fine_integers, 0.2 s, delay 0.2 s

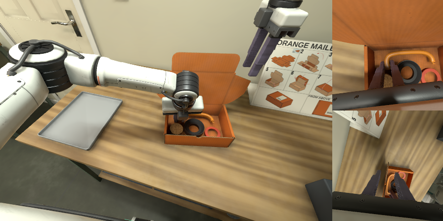R 586 -203 1052, 0 0 -100, -100 -10 0, 44. L 508 10 837, 34 3 -94, 17 -98 3, 18. Base. Head 9 49. Camera 147 12 1297, 65 10 -75, 15 -99 0
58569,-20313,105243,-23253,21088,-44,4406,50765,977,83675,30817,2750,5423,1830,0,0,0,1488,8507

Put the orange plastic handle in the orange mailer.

58559,-20318,105238,-23252,21090,-40,4406,50781,998,82214,30802,2746,5449,1272,-8,4,2,1475,8498
